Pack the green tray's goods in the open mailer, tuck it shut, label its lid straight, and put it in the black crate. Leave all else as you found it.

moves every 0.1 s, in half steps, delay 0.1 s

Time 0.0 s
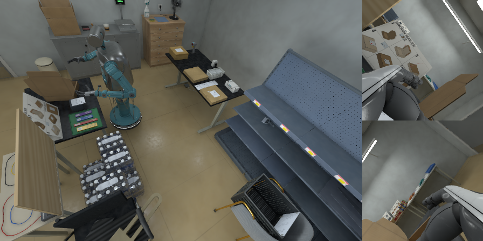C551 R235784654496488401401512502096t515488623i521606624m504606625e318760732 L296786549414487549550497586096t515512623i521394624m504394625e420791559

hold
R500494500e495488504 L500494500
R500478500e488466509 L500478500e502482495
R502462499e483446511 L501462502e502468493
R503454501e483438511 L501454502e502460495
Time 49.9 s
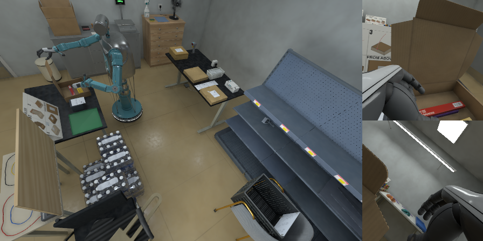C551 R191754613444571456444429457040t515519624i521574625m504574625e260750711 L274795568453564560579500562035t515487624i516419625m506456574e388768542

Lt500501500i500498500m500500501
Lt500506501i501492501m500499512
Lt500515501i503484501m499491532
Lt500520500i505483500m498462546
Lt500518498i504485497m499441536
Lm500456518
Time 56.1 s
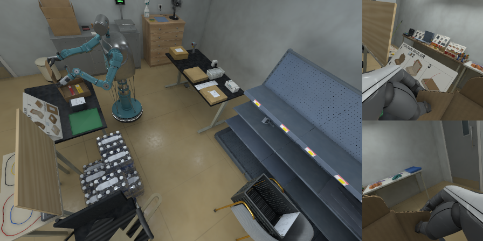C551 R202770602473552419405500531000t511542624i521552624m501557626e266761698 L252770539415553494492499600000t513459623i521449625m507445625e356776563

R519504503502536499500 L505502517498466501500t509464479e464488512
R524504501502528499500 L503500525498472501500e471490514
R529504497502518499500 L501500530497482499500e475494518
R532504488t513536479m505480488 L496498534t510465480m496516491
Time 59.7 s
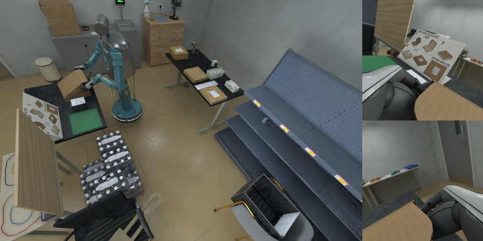C551 R243806623474551418404495527003t519542623i522562627m501557626e289774727 L282806572414551496497504600004t518460623i522439627m504443626e387784567

R502506495502478488500t500499500i499500500m499500500 L495506504509522494500t500501500i500499500m500499500
R499500496t499500500i499501500m498501500 L498500501509522494500i500499500m500499500
R497498503500482494500t499500500i500501500m499501500 L501498497507520497500t500500499i500499500m500498500
R507500512500480494500t499500499i500501499m500502499e478468530 L512498504504520499500t500500499i500500499m500498499
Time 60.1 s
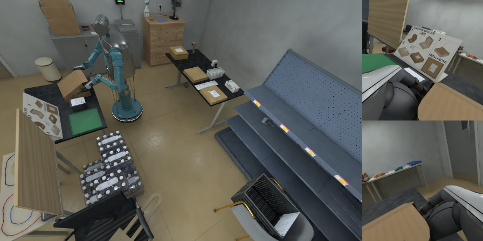C551 R243806623482553417402498520010t520537624i521566627m500559627e287772728 L283806573415552504505501600011t518464624i522435628m503441626e388782564

R514500520500478496500t499497499i500502499m500506499 L523498510501522497500t499504500i500496499m500493500
R515498526506476498500t497488499i500505498m501511499 L530498510500526494500t498512500i499491497m500489499
R511496528511474500500t496480499i500509498m501514499 L531498503498526490500t497520500i499487497m501487499
R498494527517474500500t496478500i500512499m502516500 L528496489495526483500t498514500i499493499
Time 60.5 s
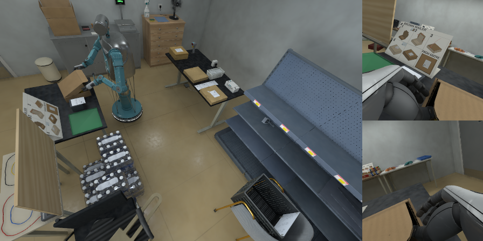C551 R246806628496555417400499505024t518529624i521570626m501567625e283766735 L288806574418555517521500598027t517472624i522429625m503433625e394778557

R484492526523474499500t498481501i500514500m502516500 L522494479492526475500t499505500e509450434
R481490523526474501500t499488501i500512500m502513500 L516490476492528473500i500502501e499444432
R483488517526478496500i500507500 L513488478494528474500
R488484509527484487500m501503500 L509486484499530477500
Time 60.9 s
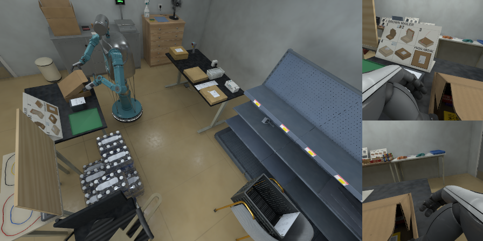C551 R244804634512570429401501485065t515507625i521587625m503587625e273750740 L293804571436570530542499591041t515481624i521425626m504426625e397766542

R493480503528490478500 L505486490505534479500
R497480497528494472500 L502486493505534481500
R500480494528494472500 L500486494505534481500
R501478491528494472500 L498486494505534481500
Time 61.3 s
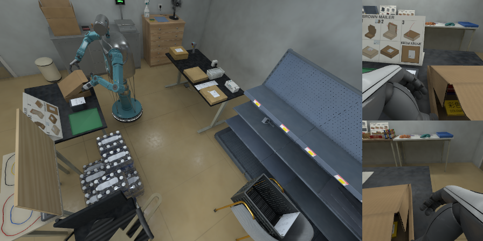C551 R243801634526578443404519482066t515506625i521587625m504587625e266743737 L294802570453577544559491580041t515481624i521426626m504426625e396757534

R501478491528494472500 L498486494505532481500
R501478491528494472500 L499486496505532481500
R499480492528496472500 L499484496507534480500
R499480492526496473500e472476451 L499484496507534480500
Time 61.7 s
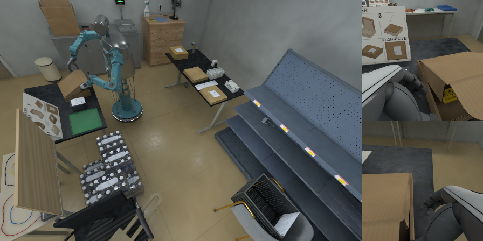C551 R244796633544581461410541484066t515506625i521587625m504587625e259737729 L295799569476580555575479563041t515481624i521426626m504426625e391748528

R502482493525494475500 L499486496505532481500
R500488496516496485500 L499492498504520488500
R501496497506498493500
hold
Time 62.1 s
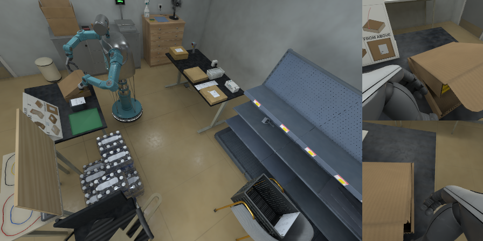C551 R244793632557578473418556488066t515506625i521587625m504587625e255733720 L295797568495579561582468548041t515481624i521426626m504426625e386742525

L501500502
R498500501
hold
R502500495507498502500 L498500505494500496500
R509500486520492503500 L494500511486500491500
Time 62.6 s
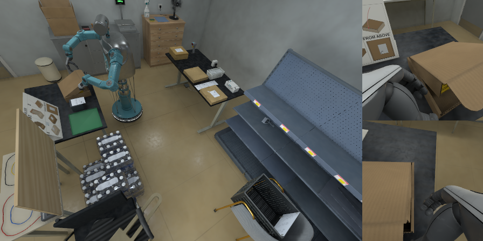C551 R245793632557578475418556489066t515506625i521587625m504587625e254733719 L295797569496580559581468548041t515481624i521426626m504426625e385743525

R514500475531488503500 L489500515480502488500
R515500473536486503500 L485500517478502487500
R518498474533488507500 L483498522477500485500e437506510
R521498470529488508500 L481498527477500485500e429504515
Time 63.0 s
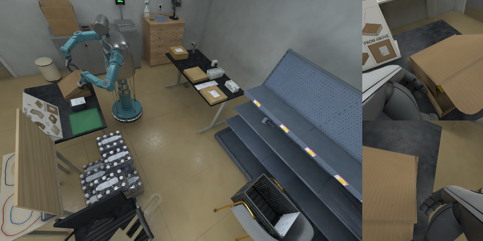C551 R248793628556583499417556495066t515506625i521587625m504587625e251732703 L293797572505588547579468553041t515481624i521426626m504426625e374744527

R521500472522490506500 L479498528480500488500
R518500476510494505500 L482498524488500492500
R519502477501498504500 L484498524
R519502477497500503500i502496501 L484498524
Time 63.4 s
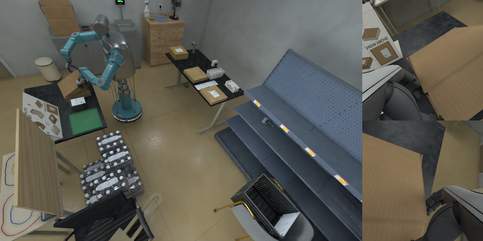C551 R250793624552585510415552497068t515506625i519592625m504587625e251731694 L290797576510592537576468557040t515481624i519427625m504426625e365745529

R521506481491500510500 L486498520
R522512485484502519500i505490502 L489500517i502498500
R523516487478504526500i507487502 L492500518501506504500i503498500
R523516487476506527500t501507500i506490502m501497500 L494500517i504499500
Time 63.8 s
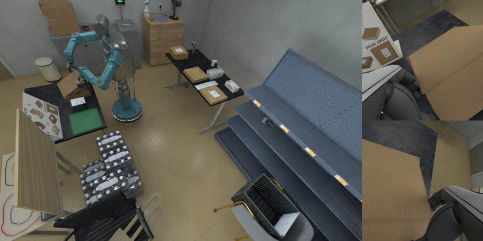C551 R252795623541591504409541500071t515506625i516596624m504588625e251731694 L289798577510592537575468558041t515481624i517426625m504426625e363746530

R522516485476508527500t501517499i505484502m501494499 L494500517502506506500i505500500
R521518483476510527500t503526497i504478502m501491499 L494502517i506501500
R521520483476510527500t503519498i504481502m500495499e506522500 L494502517500508506500
R521518481477512524500t503508500i504485502m500499500 L495502519i506502500
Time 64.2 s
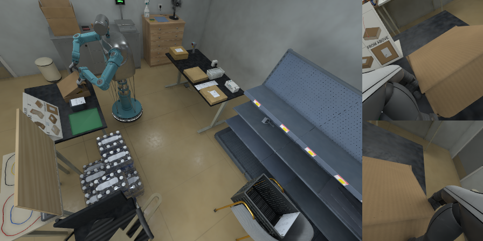C551 R252799622521597487403522507058t513516624i516596624m504582625e252735698 L289799577509593536575470559042t515481624i518424625m504425625e363747531

R520518479476514522500t503501500i505488502m500502500 L497504519500508506500i506503500
R520518479475516523500t503497501i505490502m501503501 L497506520501508508500i507504501
R520518479475516523500t504494501i504491502 L497506520499508509500
R519518477475514523500t504494501i504491502m501501501 L497506520498510507500i507505500
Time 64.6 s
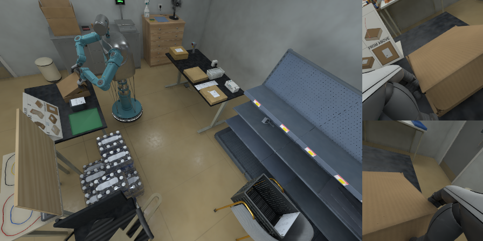C551 R253803621499595470402506521064t510514624i517600623m504586625e255743697 L290801577505594534575474560042t515481624i520424626m504425625e364749531

R516520476473514524500t505495500i504490502m501500500 L497508520498510507500i507505500
R517520478472514522500i503489503m501499500e519538482 L498510522499510509500
R517518478471514520500t506502501i503486503m501498500e524542484 L497510525499510509500
R515518479469512521500t506507501i502483504m501496500e532552489 L496510523499510509500
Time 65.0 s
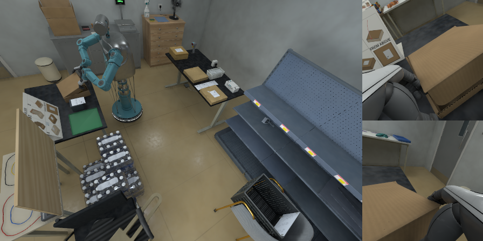C551 R253806619482588457406497533073t509508624i519604623m503589625e258748696 L290803577502595531576478561040t515481624i522427626m504425625e366750531

R516516481477508518500t506513500i502478503m501493499e532548494 L496508523
R516508481487502510500t506515499i501475503m501492499
Rt505512499i501477503 Li504501500
Rt505505500i501482503m501497500 Li504500500
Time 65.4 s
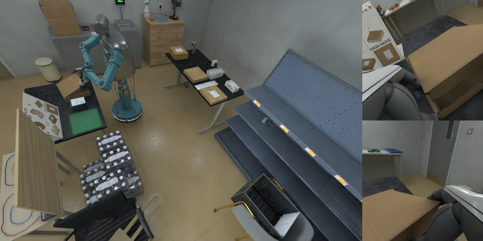C551 R252808618470580448409492541064t511515624i519602623m504586625e262756696 L291805578500595530577481561040t515481624i522428626m504425625e367751532

Rt505500500i502485503m501499500
Rt504498500i502486503 Li504499500
R518506485t504496500i502487503m500500501 L494502522500508504500
R518514486495496504500t504495500i501487503e513520495 L496512523497508508500i504499500
